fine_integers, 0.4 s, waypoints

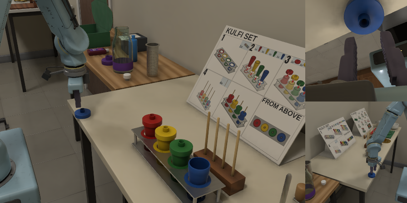R 365 165 54, 0 0 -100, -27 -96 0, 28. Camera 155 -761 496, 42 80 -44, 89 -46 1
36505,16544,5388,31122,-4287,24,2809

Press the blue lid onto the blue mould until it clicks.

37329,15855,2835,31119,-4291,9,2809
